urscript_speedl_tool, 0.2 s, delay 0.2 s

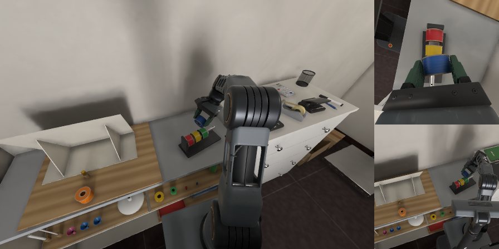R 71 481 513, -44 86 -25, -72 -17 67, 56. Base. Camera 658, 0 71 71, 100 0 0

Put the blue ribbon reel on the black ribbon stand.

speedl(in_tool([-0.201, -0.049, -0.066, -0.02, 0.25, 0.36]), a=5)
rq_move(115)
set_base([0.000, 0.000, 0.00])
